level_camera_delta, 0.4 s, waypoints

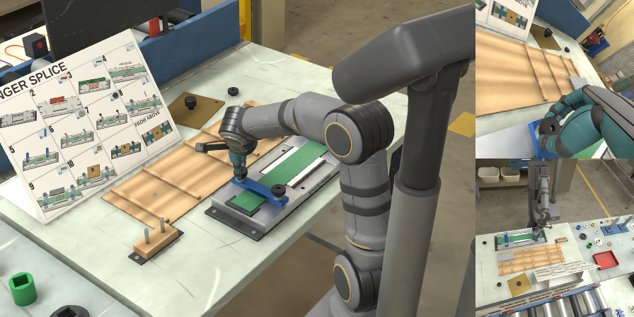R -18 889 1200, -1 100 1, 11 0 99, 20, tips 12 22 104, 20 53 105, 6 57 106. Base. Camera 953, -1 58 81, 100 2 0

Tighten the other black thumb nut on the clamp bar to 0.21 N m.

R502499499500557500485t507516495i498489496m499487495 B500500500
